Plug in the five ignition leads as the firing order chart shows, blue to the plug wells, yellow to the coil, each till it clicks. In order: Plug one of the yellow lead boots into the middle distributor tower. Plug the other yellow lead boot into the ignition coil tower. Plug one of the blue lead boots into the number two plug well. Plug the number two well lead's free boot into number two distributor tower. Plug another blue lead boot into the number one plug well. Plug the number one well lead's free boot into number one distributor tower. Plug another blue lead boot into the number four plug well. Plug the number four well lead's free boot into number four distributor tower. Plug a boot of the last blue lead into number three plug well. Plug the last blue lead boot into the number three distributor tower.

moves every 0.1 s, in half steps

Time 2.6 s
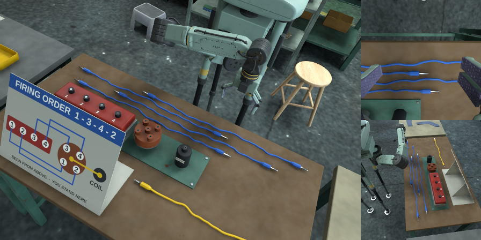C550 R582691435500600500588500453120e506650480

hold
B500502497
B501506488
B502513476
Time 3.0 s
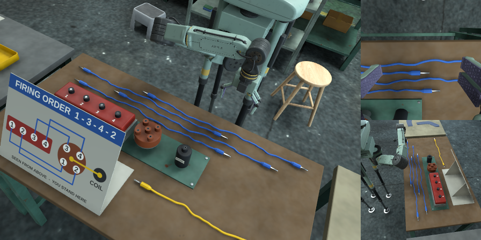C550 R581691435500600500588500452120e505650480

B504520463
B505526452
B506531442
B507535435
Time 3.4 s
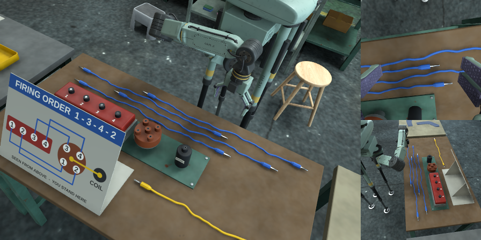C550 R572691433500600500579500439120e504650488

B508538428
B509540423
B509541421
B509541422
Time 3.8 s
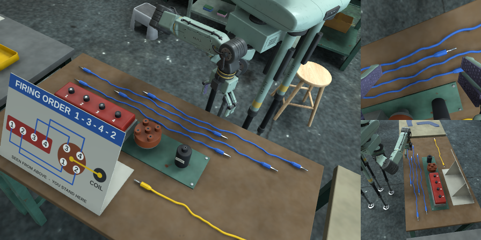C550 R558691433500600500564500423120e504650502

B508540426
B508538429
B507535435
B506530442
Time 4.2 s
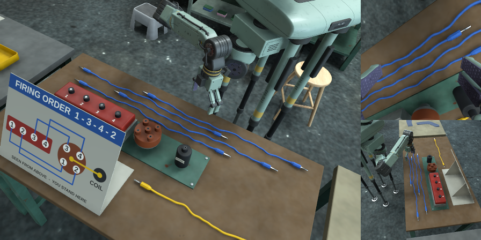C550 R548691435500600500549500413120e507650514

B505525452
B504520462
B502513476
B501506488
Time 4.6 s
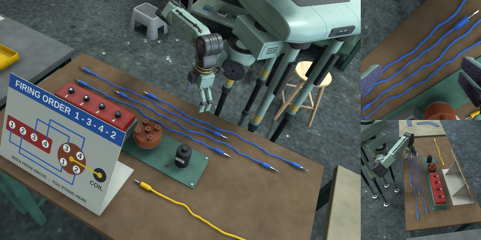C550 R541691437500600500538500408120e510650520

hold
hold
hold
hold
R489496491495498506500
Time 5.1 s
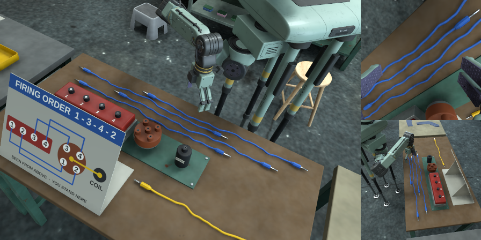C550 R541691438500600500538500407120e510650521

R478492479489496513500
R464486467481496521500
R454482456474494526500
R448478454474494528500
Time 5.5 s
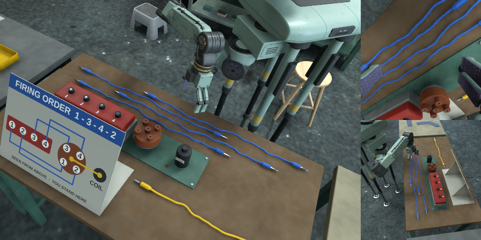C550 R534688431487598488541494409120e510650521

R446478452474492528500
R448476451473492531500
R448476451472494532500e503504510
R449474453474494533500e504500509
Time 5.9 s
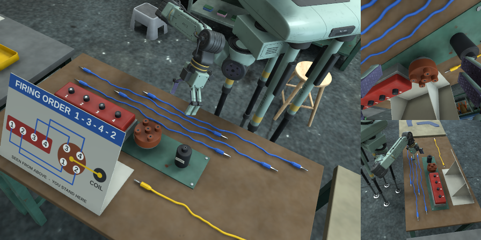C550 R523684421468590469548486413120e510651522

R449474453474494533500e502504506
R451472451474494533500e498506504
R451472451474494533500e498506504
R452470453477494533500
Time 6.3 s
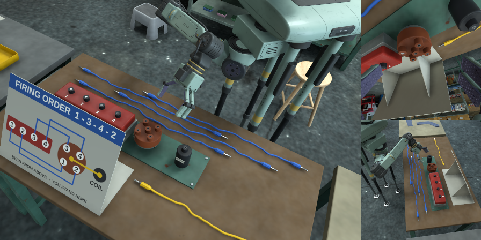C550 R512678411451573453555483418120e510652522

R453470455478494535500
R457470457478496535500
R457468457479496537500
R461468459481494538500e498502494
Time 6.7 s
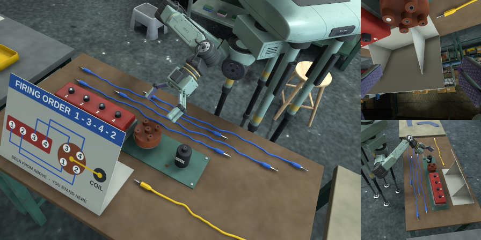C550 R503671402438552442561486422120e509653521

R463468462482494537500
R467468467483494539500
R469470470485492538500
R473470472485492538500e493518500
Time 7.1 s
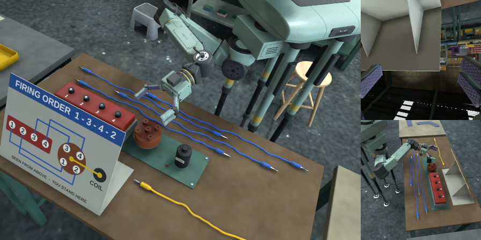C550 R497666395430530435566493426120e508655520

R474470474486492539500e493518500
R479470478488490538500e492524503
R481470479489488537500e491530509
R481470484491486539500e494536512
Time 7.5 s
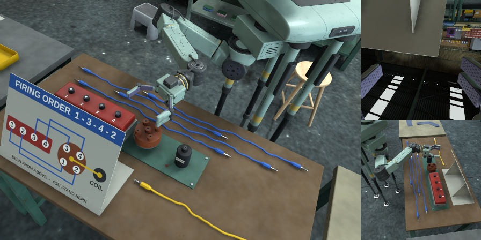C550 R491658390431502428572507431120e506659520

R482472486491486539500e494538516
R486472488492486537500e496538518
R487472489494484536500e497540520
R489472491497482537500e499540523
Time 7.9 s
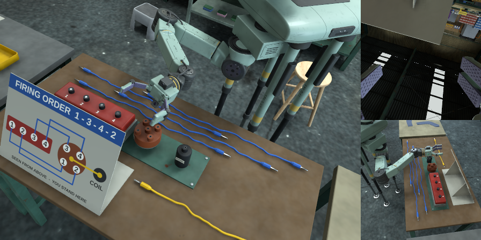C550 R488653387440483422575521437120e505666523

R490474493498480536500e502538523
R490474493500480534500
R491472494503478535500
R492474496506478533500
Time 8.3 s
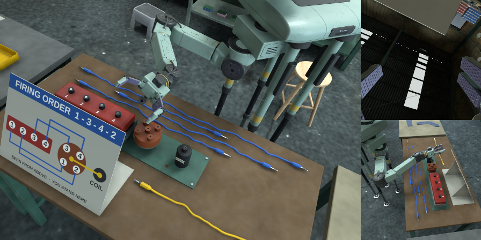C550 R486647385460468414575542449120e506674527

R490476497509478533500
R492480496512480531500
R490480497515482531500
R492482499516482533500
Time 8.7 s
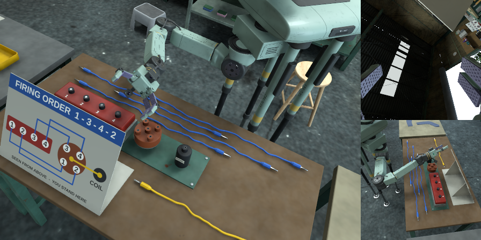C550 R484642384480469407569563464120e506679529

R493484500516482533500
R493486500518484532500
R493486500518484532500
R494486502516486533500
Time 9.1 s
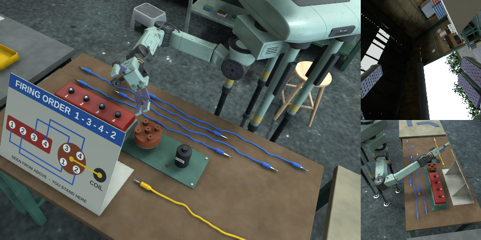C550 R483639384498478402555581481120e505682527

R494488502514486534500
R492490503514486534500
R492492503515486536500
R492494503513486535500
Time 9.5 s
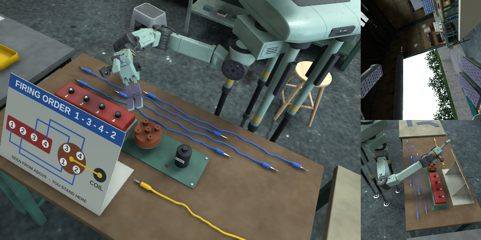C550 R481637385512490401534594495120e502683521

R492494503511486536500
R490498503509488537500
R491498501509488537500
R492500503508488536500
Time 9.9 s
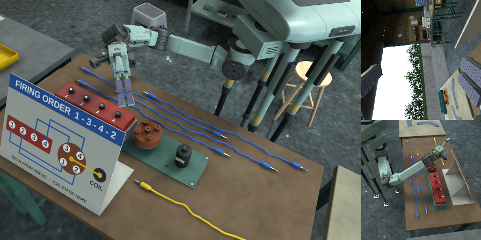C550 R479636385523502403508600504120e500681515

R492502503510488535500
R490502503511488536500
R488502501511490536500
R488504501511490536500
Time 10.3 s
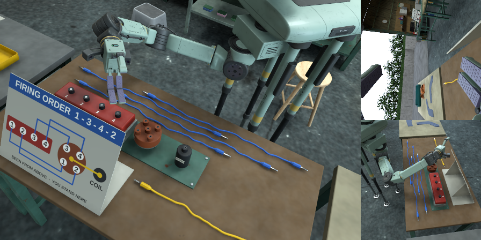C550 R477637386529516405481598510120e500675509

R488506501512492538500
R487506499512492538500
R487506499514492537500
R484506499515494536500
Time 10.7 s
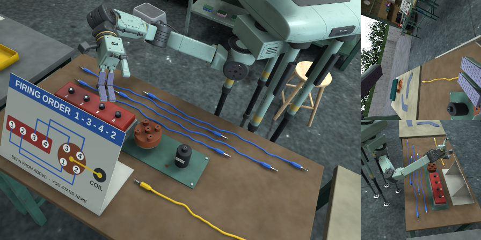C550 R475638386528529409458589515120e500668504

R486506498517496534500
R485506496518496536500
R487504495519496533500
R492502496512498521500
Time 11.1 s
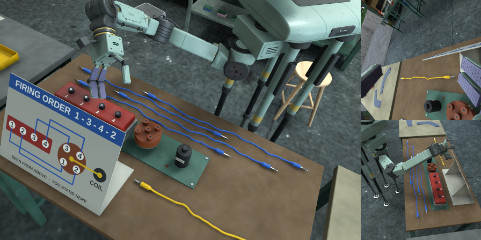C550 R472639385522547414436573523120e502659499

hold
hold
hold
R493502497509500513500
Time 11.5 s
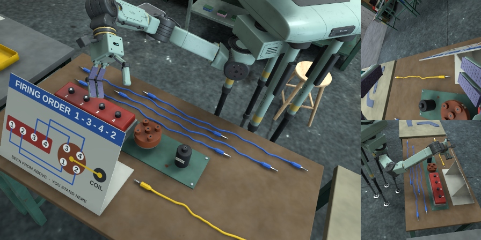C550 R471639385520551416431568525120e502657499

R488504494518500526500
R489504491523502533500
R487504492526502533500
R485504493526504530500e517460466
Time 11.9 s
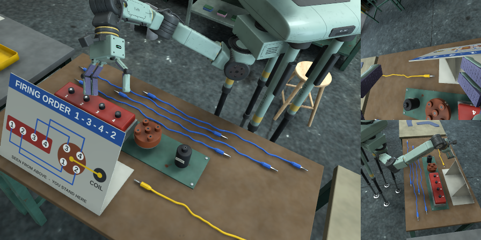C550 R468640384507566425419548535120e505649494

R486502490526504530500e513472456
R486504488526504530500e510484451
R487504489528506529500e509490450
R487504492528508529500e509492450
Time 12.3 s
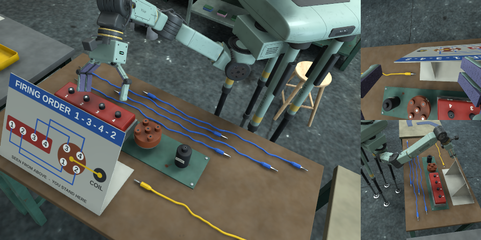C550 R465641382490579439413523544120e508645484

R489502491527508528500e510492451
R491502491523506523500e513488459
R494502495517504517500
hold
